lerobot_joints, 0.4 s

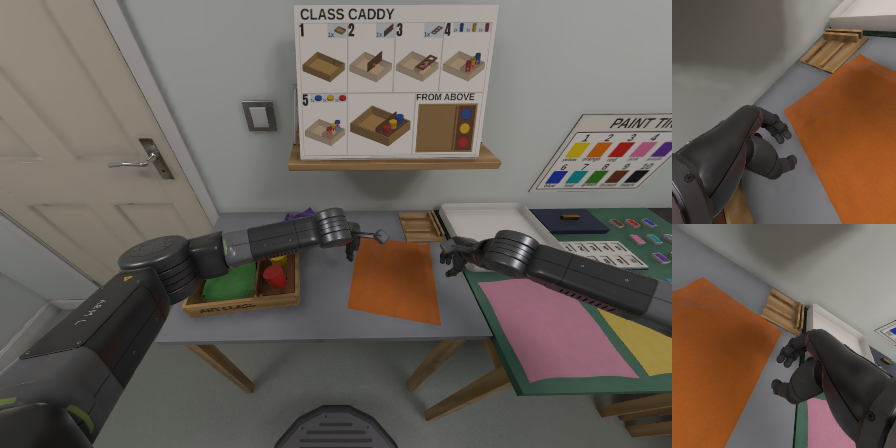R joints 66 69 -82 113 41 -56 69, 475 -311 76, 2 8 -100, 99 -15 1, 27, tips 15 26 124, 23 68 125, 7 68 125, -10 40 66, -22 39 59. L joints 71 15 -85 88 39 -67 66, 527 -49 76, -2 -8 -100, -97 25 0, 26, tips 15 -26 124, 24 -67 125, 7 -67 125, -10 -40 65, -21 -39 59. Torso joints 297. Base. Head 0 42. Camera 94 -2 611, 72 0 -70, 0 -100 0
{"right_j1.pos": 65.6, "right_j2.pos": 68.9, "right_j3.pos": -82.2, "right_j4.pos": 113.4, "right_j5.pos": 41.1, "right_j6.pos": -55.7, "right_j7.pos": 69.0, "right_grip.pos": 28, "right_thumb_x.pos": 14.9, "right_thumb_y.pos": 25.9, "right_thumb_z.pos": 124.1, "right_index_x.pos": 23.4, "right_index_y.pos": 67.5, "right_index_z.pos": 125.4, "right_middle_x.pos": 6.7, "right_middle_y.pos": 67.7, "right_middle_z.pos": 125.5, "right_ring_x.pos": -10.0, "right_ring_y.pos": 40.0, "right_ring_z.pos": 66.3, "right_little_x.pos": -21.7, "right_little_y.pos": 38.7, "right_little_z.pos": 59.2, "left_j1.pos": 71.1, "left_j2.pos": 15.2, "left_j3.pos": -84.6, "left_j4.pos": 88.1, "left_j5.pos": 38.7, "left_j6.pos": -66.9, "left_j7.pos": 65.9, "left_grip.pos": 27, "left_thumb_x.pos": 15.3, "left_thumb_y.pos": -26.1, "left_thumb_z.pos": 124.5, "left_index_x.pos": 23.5, "left_index_y.pos": -67.2, "left_index_z.pos": 125.5, "left_middle_x.pos": 6.6, "left_middle_y.pos": -67.3, "left_middle_z.pos": 125.3, "left_ring_x.pos": -9.8, "left_ring_y.pos": -39.7, "left_ring_z.pos": 65.5, "left_little_x.pos": -21.4, "left_little_y.pos": -38.6, "left_little_z.pos": 59.2, "t1.pos": 296.5, "forward.pos": 0.0, "left.pos": 0.0, "turn_left.pos": 0.0, "pan.pos": -0.1, "tilt.pos": 42.0}

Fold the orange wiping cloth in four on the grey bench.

{"right_j1.pos": 63.0, "right_j2.pos": 63.8, "right_j3.pos": -83.2, "right_j4.pos": 111.0, "right_j5.pos": 35.5, "right_j6.pos": -56.7, "right_j7.pos": 72.6, "right_grip.pos": 28, "right_thumb_x.pos": 15.3, "right_thumb_y.pos": 25.2, "right_thumb_z.pos": 124.3, "right_index_x.pos": 23.3, "right_index_y.pos": 67.6, "right_index_z.pos": 125.3, "right_middle_x.pos": 6.5, "right_middle_y.pos": 68.3, "right_middle_z.pos": 125.8, "right_ring_x.pos": -10.1, "right_ring_y.pos": 40.1, "right_ring_z.pos": 65.8, "right_little_x.pos": -21.5, "right_little_y.pos": 38.6, "right_little_z.pos": 59.2, "left_j1.pos": 68.5, "left_j2.pos": 11.5, "left_j3.pos": -86.3, "left_j4.pos": 84.5, "left_j5.pos": 34.0, "left_j6.pos": -66.3, "left_j7.pos": 68.1, "left_grip.pos": 27, "left_thumb_x.pos": 15.4, "left_thumb_y.pos": -26.2, "left_thumb_z.pos": 124.5, "left_index_x.pos": 23.3, "left_index_y.pos": -67.7, "left_index_z.pos": 125.6, "left_middle_x.pos": 6.7, "left_middle_y.pos": -67.2, "left_middle_z.pos": 125.3, "left_ring_x.pos": -9.9, "left_ring_y.pos": -39.8, "left_ring_z.pos": 65.1, "left_little_x.pos": -20.9, "left_little_y.pos": -38.7, "left_little_z.pos": 59.5, "t1.pos": 296.4, "forward.pos": -0.1, "left.pos": 0.0, "turn_left.pos": 0.0, "pan.pos": 0.0, "tilt.pos": 42.0}
